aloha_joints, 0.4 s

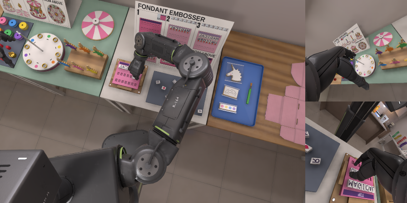R joints 91 43 -120 83 133 -73 -117, 453 -213 66, 1 0 -100, -77 64 0, 12, tips 12 22 104, 13 57 105, 6 37 56, -8 35 50, -18 35 45. L joints 132 55 -115 116 83 -70 62, 511 206 349, 0 0 -100, -100 0 0, 81, tips 13 10 103, 18 -89 104, 3 -90 105, -11 -90 102, -24 -88 86. Torso joints 783. Base. Camera 140 -239 909, 20 -2 -98, -17 -99 -1
[2.301, 0.953, -2.001, 2.029, 1.450, -1.226, 1.086, 1.00, 0.013, 0.010, 0.103, 0.018, -0.089, 0.104, 0.003, -0.090, 0.105, -0.011, -0.090, 0.102, -0.024, -0.088, 0.086, 1.592, 0.753, -2.099, 1.443, 2.316, -1.280, -2.047, 0.15, 0.012, 0.022, 0.104, 0.013, 0.057, 0.105, 0.006, 0.037, 0.056, -0.008, 0.035, 0.050, -0.018, 0.035, 0.045, 0.783, 0.000, 0.000, 0.000]

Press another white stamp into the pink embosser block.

[2.300, 0.952, -2.001, 2.027, 1.450, -1.225, 1.085, 1.00, 0.013, 0.010, 0.103, 0.018, -0.089, 0.104, 0.003, -0.090, 0.105, -0.011, -0.090, 0.102, -0.024, -0.088, 0.086, 1.647, 1.196, -2.110, 1.683, 2.293, -0.993, -1.615, 0.15, 0.012, 0.022, 0.105, 0.013, 0.056, 0.105, 0.006, 0.036, 0.061, -0.008, 0.034, 0.055, -0.017, 0.033, 0.049, 0.783, 0.000, 0.000, 0.000]
